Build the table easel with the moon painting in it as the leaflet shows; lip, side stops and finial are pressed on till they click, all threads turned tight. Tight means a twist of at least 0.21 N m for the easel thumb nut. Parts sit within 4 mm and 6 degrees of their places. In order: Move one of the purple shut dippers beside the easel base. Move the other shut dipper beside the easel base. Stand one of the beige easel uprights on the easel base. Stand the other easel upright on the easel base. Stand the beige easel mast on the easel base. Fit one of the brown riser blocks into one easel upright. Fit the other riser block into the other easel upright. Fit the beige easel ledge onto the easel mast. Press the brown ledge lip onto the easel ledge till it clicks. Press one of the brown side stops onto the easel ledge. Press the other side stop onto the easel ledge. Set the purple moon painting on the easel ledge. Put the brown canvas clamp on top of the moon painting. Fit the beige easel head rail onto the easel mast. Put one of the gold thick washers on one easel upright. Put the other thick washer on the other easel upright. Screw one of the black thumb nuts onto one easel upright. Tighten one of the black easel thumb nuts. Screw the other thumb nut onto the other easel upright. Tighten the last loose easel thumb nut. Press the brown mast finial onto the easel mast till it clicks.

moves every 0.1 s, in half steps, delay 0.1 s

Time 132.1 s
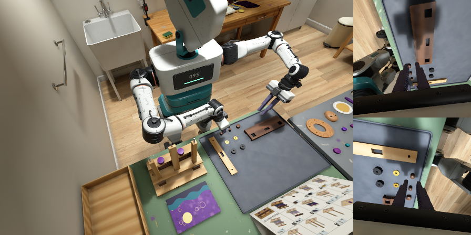C553 R553715380528595513460500592026e471634335 L607698396461591483540500408020e631641483

R500542497
R500534500
R500524500
R498516499
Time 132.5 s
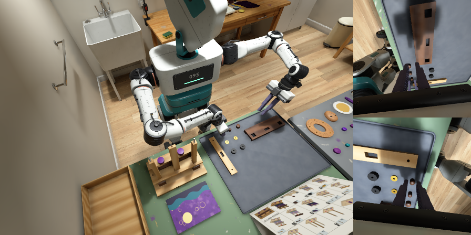C553 R553723380528595513460499592026e471638335 L607698396461591483540500408020e631641483

R500510500
R500504500
hold
hold
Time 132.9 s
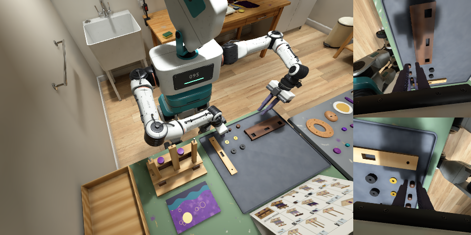C553 R553725379528595513460500592026e471639335 L607698396461591483540500408020e631641483

R500500500498498499482
hold
R500500500500500500500
hold
hold
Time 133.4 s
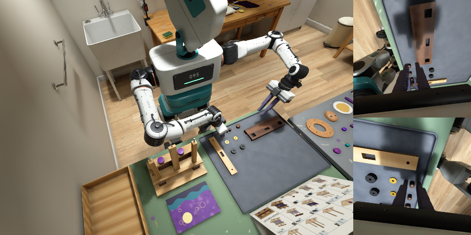C553 R553725379528595512459500591017e471639335 L607698396461591483540500408020e631641483

hold
R500490500
R500476500e498482499
R491462492500502503500e493470496
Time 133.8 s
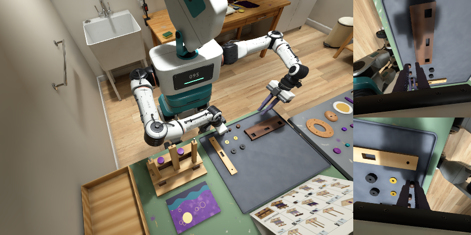C553 R553723379528595512459500591015e471637335 L607698396461591483540500408020e631640483

R475454483499504504500e475462492 L500500500
R454446474499504504500
R435440465497506503500
R422440462496506505500
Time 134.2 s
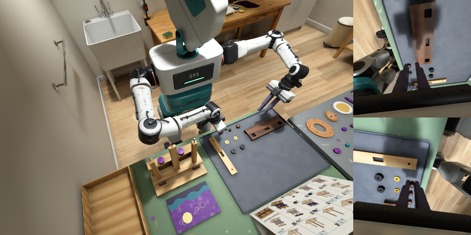C553 R545712375527596511462500593015e460629332 L607698396461591483540500408020e631640483

R417442465498504506500
R414446465497502503500
R411448465497502503500e394468509
R410452467497502503500e392472518
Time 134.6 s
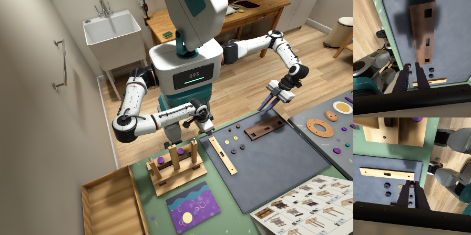C553 R529701368526596508465502594015e444623332 L607698396461591483540500408020e631640483

R408454466497502503500e390480526
R405458466496502502500e386488537
R405460466e386496547
R405462463497502500500
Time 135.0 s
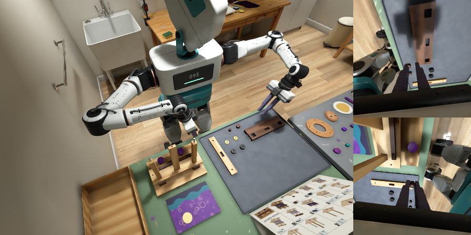C553 R506689360525597504467504594015e413618342 L607698396461591483540500408020e631641483

R404466462
R404470462499500502500
R405472457497500500500
R404476452498500499500
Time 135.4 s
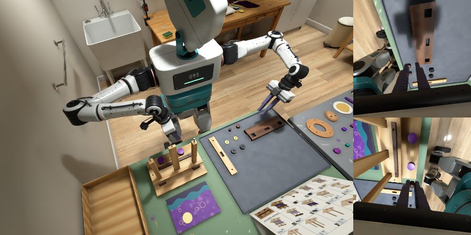C553 R487682353526596503468506594015e395622354 L607698396461591483540500408020e631641483

R404482449500498500500
R408492444500498500500
R412500437500498500500
R420514431503496500500
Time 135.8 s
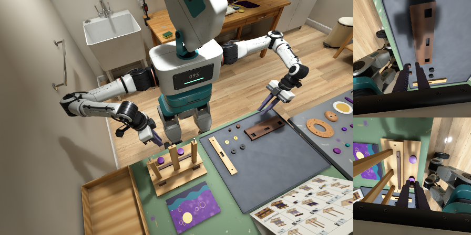C553 R467678343528596503467507594015e381630370 L607698396461591483540500408020e631641483

R435530422504494498500
R457546418506494500500
R481562418506494502500
R502570428506496502500e533492449
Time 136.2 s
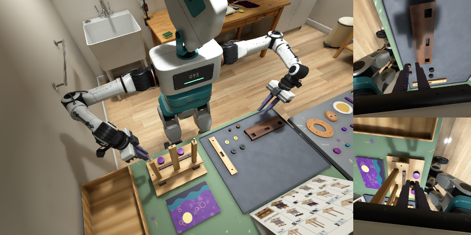C553 R452685325529595508463503593015e381632370 L607698396461591483540500408020e631641483

R514572441504496501500e533494449
R518562460502496501500e528498461
R517550483
R511532496
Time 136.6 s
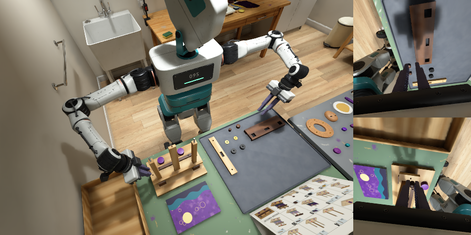C553 R454698315528595513460499592015e386631363 L607698396461591483540500408020e631640483

R504514501
hold
hold
R502502501
R503504503
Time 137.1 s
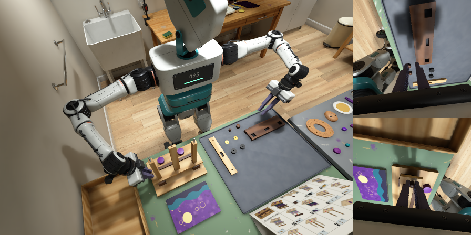C553 R456702314528595512460500592015e386632362 L607698396461591483540500408020e631640483

R505508504
R503510503502500501500
R502510501
R500510500
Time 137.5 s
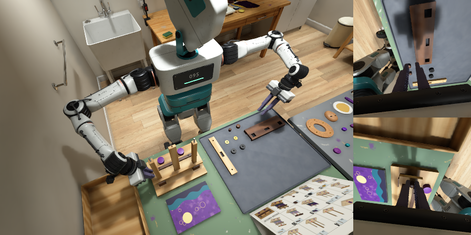C553 R456704315528595513460499592015e387632361 L607698396461591483540500408020e631640483

R500512500
R500512500
R500500500
hold
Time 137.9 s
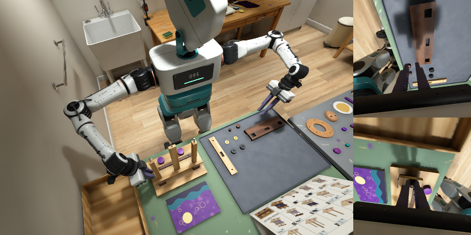C553 R456705315528595513460499592015e387633361 L607698396461591483540500408020e631640483

hold
hold
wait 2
R499506502
R499510502
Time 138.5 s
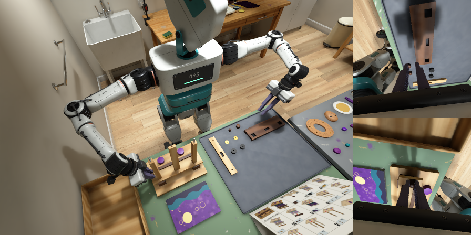C553 R456705315528595513460499592015e387633361 L607698396461591483540500408020e631640483

R497516500500500500500
R497520500500500500500
hold
hold
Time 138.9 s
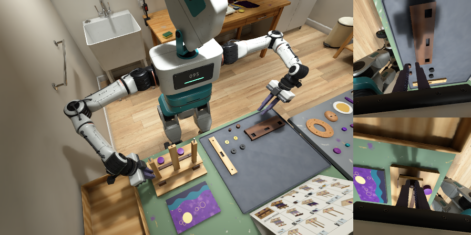C553 R456706315529595513460500592015e386633361 L607698397461591483540500408020e631640483

hold
R497518500
R497520500
R497522500
R500522500
hold
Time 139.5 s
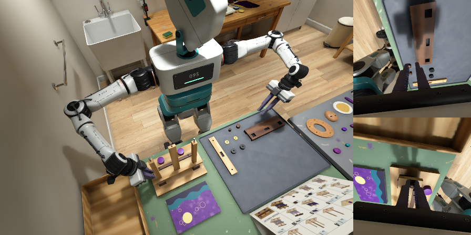C553 R456706315529595513460500592015e386633361 L607698397461591483540500408020e631640483

hold
R499512502
R499502502502500501510
R499502502502500501507
hold
R500502500
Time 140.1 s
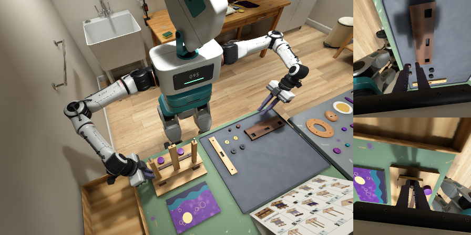C553 R456706315529595513460500592015e386633361 L607698396461591483540500408020e631641483

R500500500
hold
R498496499 L497502500
R493484496 L487506497501500498500
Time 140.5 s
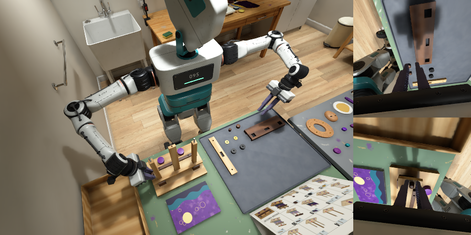C553 R456706315528595513460499592022e387633361 L607698396461591483540500408020e631640483

R488470492500502500500 L471510491504500495500
R482454484502510501500 L443514483505500494500
R477444478506522502500 L417518476507500495506
R479448466510536504500 L401516470507500495500
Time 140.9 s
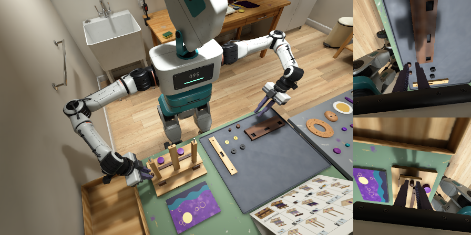C553 R453698313528595512465498594022e386632362 L598700394464592486540501408020e635637475

R484462454513548503500 L393514468507500495500
R497482442516556506500 L396516468504498495500
R508502436516558509540e538486459 L406520471501500496500e514466395
R523522433516558509540e550486451 L432530481497500495500e504476413
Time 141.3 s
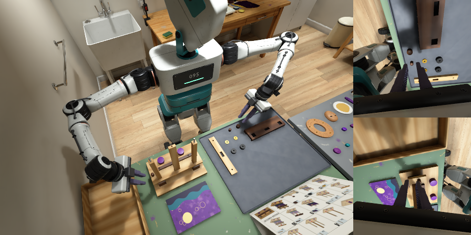C553 R450691304530595512497489599022e389630358 L577703388468594490541504409026e639631458

R536532431515560510540 L461536490494500495500
R548540433516560512540 L483538496
R555544436516560512540 L497532497
R562542440515560510524 L501518498498500499500
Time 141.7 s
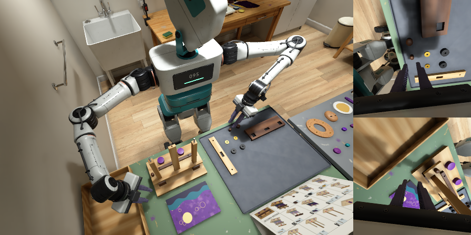C553 R459699287527595512547476585053e407629343 L567712386471595488540500408026e639630444

R568536445515558510500 L500506500
R569526454513556509500
R565516464512552508500
R549508477509538505500
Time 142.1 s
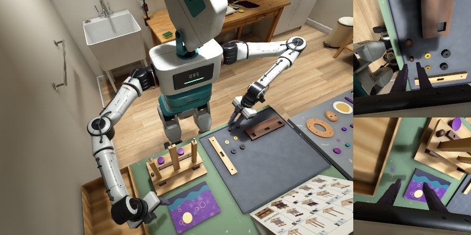C553 R473705275526596512580472553067e426632334 L567713385472595487540500408026e639630444

R532504485505524504500e540500490
R514502493e518496494
R504500498500502500500e507494498
Re500498500
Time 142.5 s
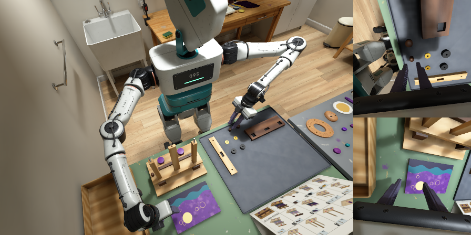C553 R479706272525596512588473539067e432632333 L567713386472595487540500408026e639630444

hold
L500502500
R500500500 L500512500
L500522500502500501500
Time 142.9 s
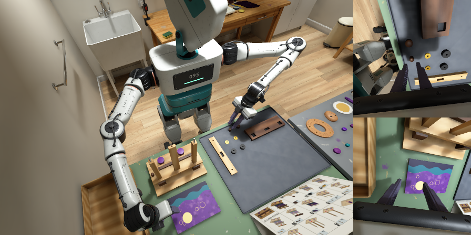C553 R479706272525596511588472539067e432632333 L567714386472595487540499408026e639630443

L498534499
L498542499
L500536500
L500524500
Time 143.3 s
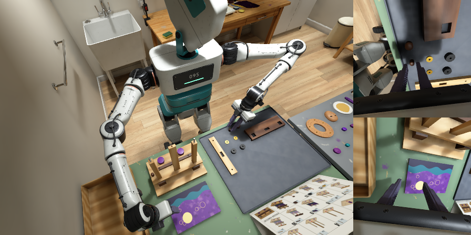C553 R479706272525596511588472539067e432632333 L567722385471595488540501408026e639633441

L500514500e500500494
L500508500e500496494
L501504498
L500502500
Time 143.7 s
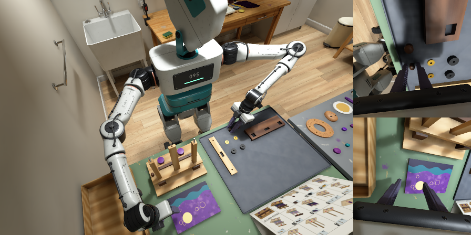C553 R479706272525596511588472539067e432632333 L567724385472595488540500408026e639633440

hold
hold
L500500500499500502482
hold
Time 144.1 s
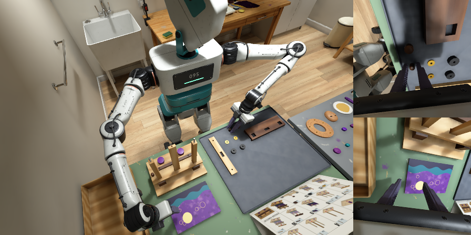C553 R479706272525596511588472539067e432632333 L567725385471595488540500408026e639633440

L500500500
hold
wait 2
L500498500
L500486500
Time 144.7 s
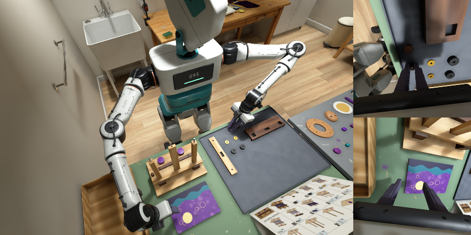C553 R479706272525596511588472539067e432632333 L567725385471595487540500408015e639633440

L500470497501500498500
L492458488
L481450476
L463450460500498500500
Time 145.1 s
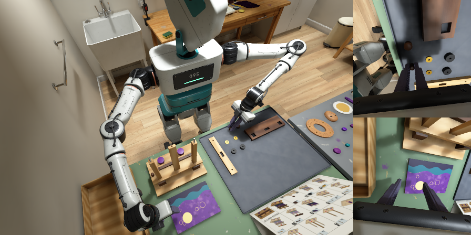C553 R479706272525596511588472539067e432632333 L565717383472595488540500408015e638630438

L446452446500498500500e480464414
L436458437
L433462434500500500500
L432466436
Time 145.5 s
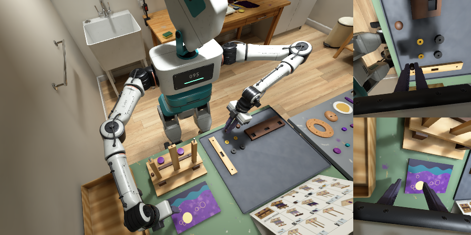C553 R479706272525596511588472539067e432632333 L553707371472595488541501409015e631623417

L429468436
L429470436500500500500e442476418
L429472436e436478424
L426476436e435486431
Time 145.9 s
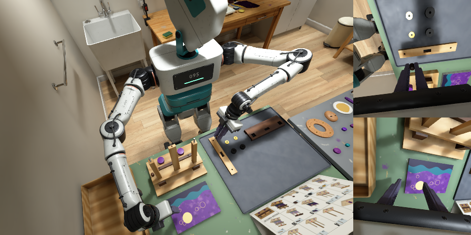C553 R479706272525596511588473539067e432632333 L539701359473596489541501409015e621619402

L426480436e433492437
L430484440e434494445
L437490448
L450506462496502502500
